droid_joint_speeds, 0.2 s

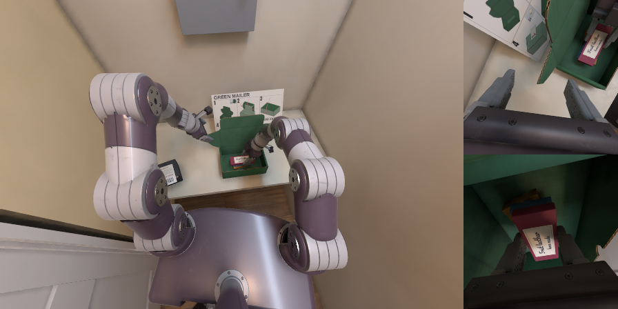R joints -10 52 37 58 -142 -42 56, 494 -21 907, -10 39 -91, -97 -24 1, 51. L joints 7 12 29 106 -105 -18 -140, 507 178 1103, 48 -24 -85, -81 -49 -32, 82. Torso joints 829. Base. Camera 13 8 1691, 54 5 -84, 10 -100 0

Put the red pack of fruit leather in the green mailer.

[0.00, 0.00, 0.00, 0.00, 0.00, 0.00, 0.00, 0.58, 0.03, 0.19, -0.24, -0.02, -0.57, -0.08, 0.00, 0.12, 0.000, 0.000, 0.000, 0.00]
